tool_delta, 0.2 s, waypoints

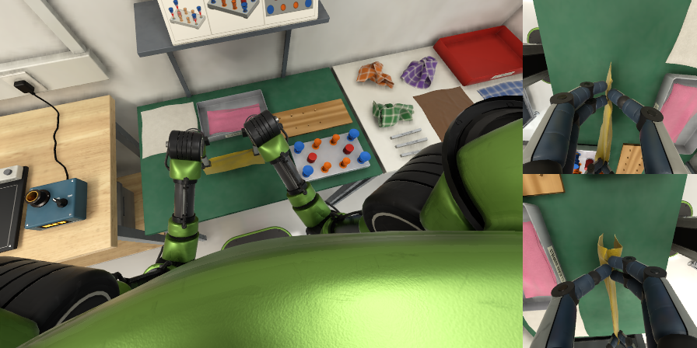R -18 689 370, 0 100 -1, 26 -1 -97, 0, tips 0 -6 142, 12 6 144, -12 7 144. L -205 688 320, 0 100 -1, -25 1 97, 0, tips 0 6 146, 12 -12 146, -12 -9 147. Base. Head -15 69. Camera 1630, 0 93 36, 100 0 0

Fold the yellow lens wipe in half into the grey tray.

R499499500500500500500t500507496i500494497m500494497 L501500500500500500501t500483491i500512495m500515493 B500465501
